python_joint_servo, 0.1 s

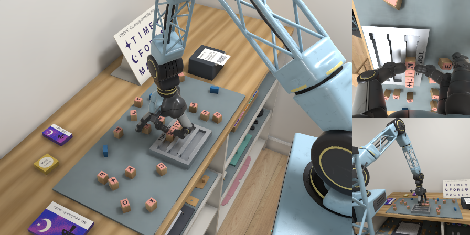R joints 23 48 -9 115 12 19 -32, 550 -296 50, -4 -2 -100, 99 -14 -4, 18, tips 0 -24 158, 30 106 171, 0 18 160, -30 106 171. Torso joints 662. Base. Camera 199 599 996, 26 -69 -67, -94 -35 0
arm.servo_j([0.399, 0.845, -0.149, 1.999, 0.211, 0.336, -0.556])
arm.gripper.move(0.018)
arm.move_thumb(0.000, -0.024, 0.158)
arm.move_index(0.030, 0.106, 0.171)
arm.move_middle(0.000, 0.018, 0.160)
arm.move_ring(-0.030, 0.106, 0.171)
torso.move(0.662)
base.move(0.000, 0.000, 0.000)

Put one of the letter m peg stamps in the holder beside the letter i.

arm.servo_j([0.398, 0.839, -0.150, 2.001, 0.210, 0.340, -0.555])
arm.gripper.move(0.019)
arm.move_thumb(0.000, -0.025, 0.158)
arm.move_index(0.030, 0.107, 0.171)
arm.move_middle(0.000, 0.019, 0.160)
